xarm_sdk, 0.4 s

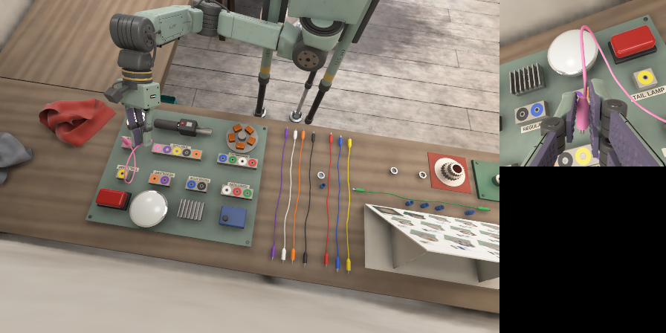R 633 -439 185, 65 -2 -76, -27 -94 -21, 11. Base. Camera 893 -151 772, -35 -1 -94, -12 99 4
arm.set_servo_cartesian([632.7, -438.7, 184.5, -164.6, -38.3, -25.6])
arm.set_gripper_position(78)
base.move(0.0, 0.0, 0.0)

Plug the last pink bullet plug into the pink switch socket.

arm.set_servo_cartesian([632.1, -460.0, 106.5, -177.1, -44.0, -6.3])
arm.set_gripper_position(63)
base.move(0.1, 0.0, 0.0)
